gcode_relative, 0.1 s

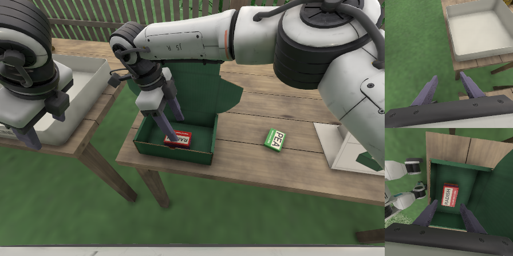R 458 49 896, -5 -27 -96, 98 -18 0, 71. L 375 336 995, 10 51 -86, 98 -18 0, 71. Base. Head 0 53. Camera 144 0 1302, 61 0 -79, 0 -100 0

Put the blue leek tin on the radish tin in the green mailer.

T1 G91 G1 X-0.1 Y0.1 Z11.1
T2 G91 G1 X-0.1 Y-0.2 Z10.9
